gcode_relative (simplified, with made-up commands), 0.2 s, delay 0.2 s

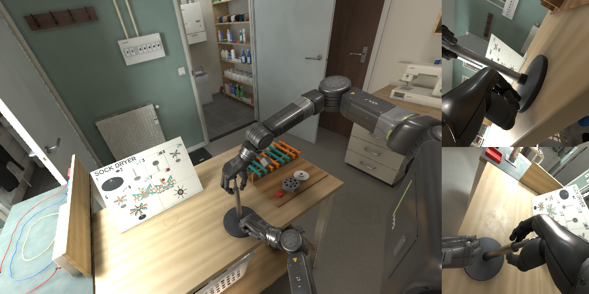R 495 -67 202, 0 0 -100, 67 74 0, 24, tips 15 28 124, 23 66 125, 7 67 125, -10 41 60, -22 40 54. L 456 -30 20, 63 22 -74, -75 41 -51, 0, tips 21 -44 80, 17 -51 125, 6 -43 75, -10 -40 66, -22 -38 60. Base. Camera 168 351 758, 55 -62 -56, -81 -57 -15

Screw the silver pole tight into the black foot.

T1 G91 G1 X0.7 Y0.5 Z0.9 A0.0 B-0.2 C16.4 S25.0
T1 M100 (little) 0.1 -0.6 1.5
